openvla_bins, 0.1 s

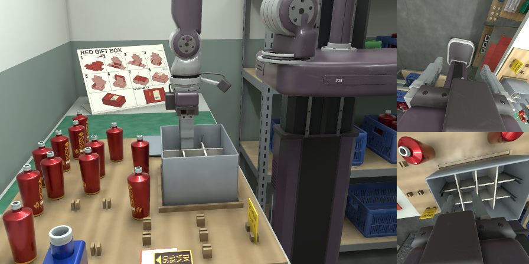R -29 19 871, 0 95 32, -12 -32 94, 42. L 439 -8 648, 0 94 33, -99 4 -11, 94. Base. Camera 1277, 0 -94 -33

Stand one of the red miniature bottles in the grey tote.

112 124 133 128 128 128 114 128 128 128 128 128 128 255 128 128 128
